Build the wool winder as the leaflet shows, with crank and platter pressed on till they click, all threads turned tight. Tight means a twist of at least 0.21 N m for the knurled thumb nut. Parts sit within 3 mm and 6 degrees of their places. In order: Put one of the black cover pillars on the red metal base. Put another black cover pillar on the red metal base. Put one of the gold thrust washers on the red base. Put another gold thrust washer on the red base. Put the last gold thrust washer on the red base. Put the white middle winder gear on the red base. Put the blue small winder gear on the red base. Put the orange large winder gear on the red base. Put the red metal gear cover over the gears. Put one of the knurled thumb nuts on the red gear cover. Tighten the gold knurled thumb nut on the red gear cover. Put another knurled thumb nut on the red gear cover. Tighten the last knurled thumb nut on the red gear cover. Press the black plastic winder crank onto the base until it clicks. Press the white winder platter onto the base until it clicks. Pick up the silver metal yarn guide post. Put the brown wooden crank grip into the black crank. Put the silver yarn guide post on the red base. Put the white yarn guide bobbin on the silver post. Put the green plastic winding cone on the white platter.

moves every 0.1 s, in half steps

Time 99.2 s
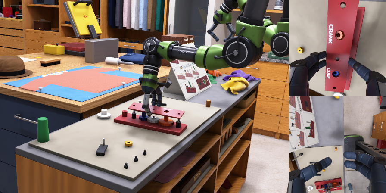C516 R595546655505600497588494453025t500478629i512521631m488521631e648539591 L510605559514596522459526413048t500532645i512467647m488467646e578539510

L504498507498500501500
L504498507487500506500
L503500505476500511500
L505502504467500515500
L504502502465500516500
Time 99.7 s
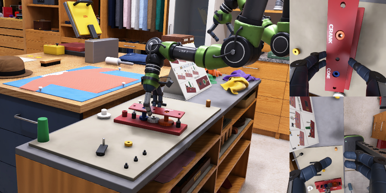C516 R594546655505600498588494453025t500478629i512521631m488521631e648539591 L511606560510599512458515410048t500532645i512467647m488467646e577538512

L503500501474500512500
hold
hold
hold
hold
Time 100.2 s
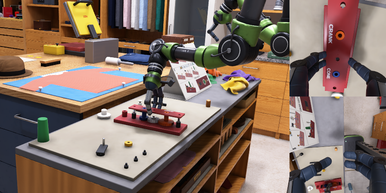C516 R595546655505600497588494453025t500478629i512521631m488521631e648539591 L511606560504600500458502409048t500532645i512467647m488467646e576538514

L498500497502500499500
L496502498503500498500
L496504498
L499506498
L501508497
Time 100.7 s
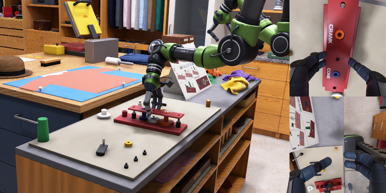C516 R595546655505600497588494453025t500478629i512521631m488521631e648539591 L510607560505600502458504410048t500532645i512467647m488467646e575538515

L502508499
L502506499
L502504499
hold
hold
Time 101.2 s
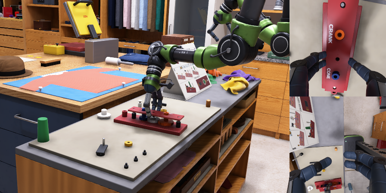C516 R595546655505600497588494453025t500478629i512521631m488521631e648539591 L510608560505600502458504410048t500532645i512467647m488467646e575538515

L501500497
L501502497
L502506499
L502510499
L502512499
L502512499
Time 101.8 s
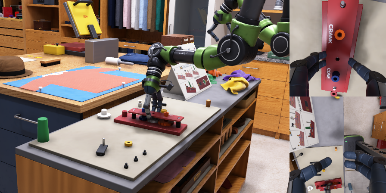C516 R595546655505600497588494453025t500478629i512521631m488521631e648539591 L510610560505600502458504410048t500532645i512467647m488467646e575538515

L502510499
L502508499
hold
hold
hold
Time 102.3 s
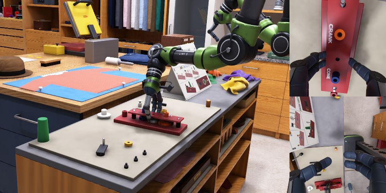C516 R595546655505600497588494453025t500478629i512521631m488521631e648539591 L510611560505600502458504410048t500532645i512467647m488467646e575538515

L501506497
L501502497
hold
hold
L502504496t500480495i500519495
hold
L503504498
hold
hold
L502504499
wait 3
L499504498
L501506497
L501510497
hold
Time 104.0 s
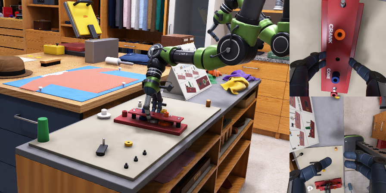C516 R595546655505600497588494453025t500478629i512521631m488521631e648539591 L510611560505600502458504410048t500532645i512467646m488467646e575538515

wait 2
L501506497
L499504496
hold
L501504494
L502504496
hold
L503504498
hold
L504504499
L503504501
hold
L500504500
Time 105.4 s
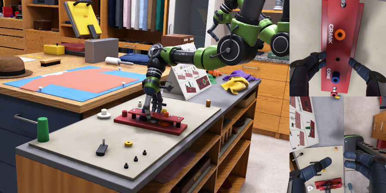C516 R595546655505600497588495453025t500478629i512521631m488521631e648539591 L510611560505600502458504410048t500532645i512467646m488467646e575538515

hold
L499504498
L499508498
L501510497
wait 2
L501504497
L502498499
L500496500
L500496500
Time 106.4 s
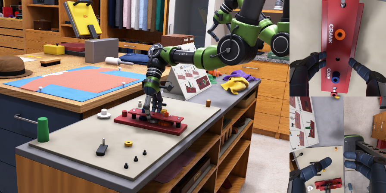C516 R595546655505600497588494453025t500478629i512521631m488521631e648539591 L510611560505600502458504410048t500533645i512467646m488467646e575538515

hold
hold
L500494500
hold
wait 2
L500500500
